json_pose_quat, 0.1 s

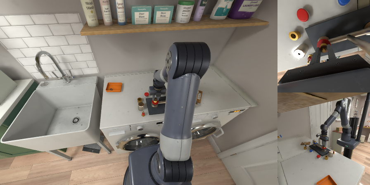R 482 -69 98, 0 0 -100, -5 -100 0, 25. Camera 19 140 722, 66 -11 -75, -17 -99 0
{"arm": {"position": [0.482, -0.069, 0.098], "rotation": [0.000, -1.000, 0.023, 0.000], "gripper": 0.025}}

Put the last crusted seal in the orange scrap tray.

{"arm": {"position": [0.483, -0.069, 0.104], "rotation": [0.001, -1.000, 0.023, 0.000], "gripper": 0.013}}
